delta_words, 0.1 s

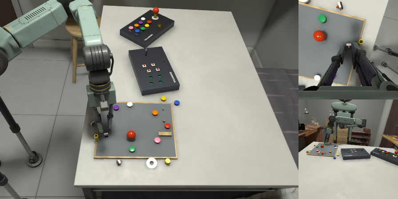R -99 733 509, 6 97 -25, -97 0 -25, 19. Camera 789, 5 76 65, 100 -7 0

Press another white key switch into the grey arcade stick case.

R left 1 down 4 near 1 tipaway 0
